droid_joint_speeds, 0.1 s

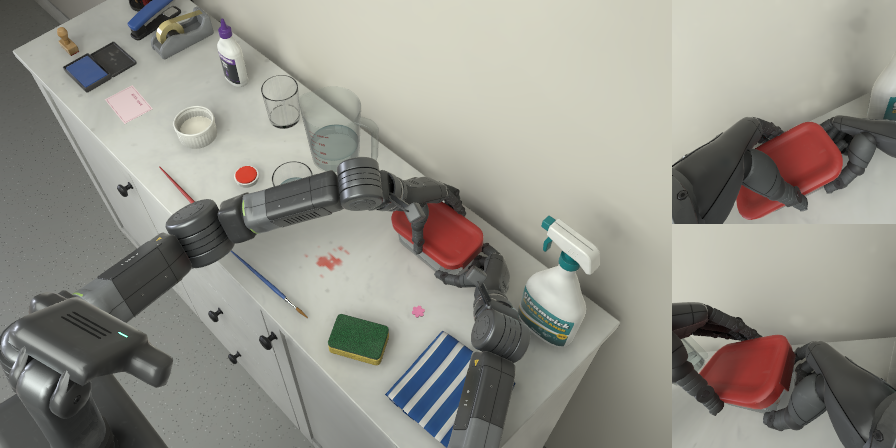R joints 70 21 -50 63 -98 40 -142, 711 -24 883, 0 85 -53, 100 0 0, 49, tips 16 2 124, 15 87 125, 6 45 63, -10 43 56, -22 42 50. L joints 85 13 -55 67 45 -72 48, 706 25 940, 8 -29 -95, -100 1 -9, 93, tips 15 7 125, 21 -102 125, 4 -101 126, -13 -101 122, -28 -105 102. Torso joints 194. Camera 140 -426 1966, 35 47 -81, 74 -67 -7

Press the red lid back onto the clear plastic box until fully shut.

[0.00, 0.00, 0.00, 0.00, 0.00, 0.00, 0.00, 0.65, 0.000, 0.000, 0.000, 0.000, 0.000, 0.000, 0.000, 0.000, 0.000, 0.000, 0.000, 0.000, 0.000, 0.000, 0.000, 0.05, -0.08, -0.10, -0.07, -0.11, -0.07, -0.02, 0.18, 0.000, 0.000, 0.000, 0.000, 0.000, 0.000, 0.000, 0.000, 0.000, 0.000, 0.000, 0.000, 0.000, 0.000, 0.000, 0.000]
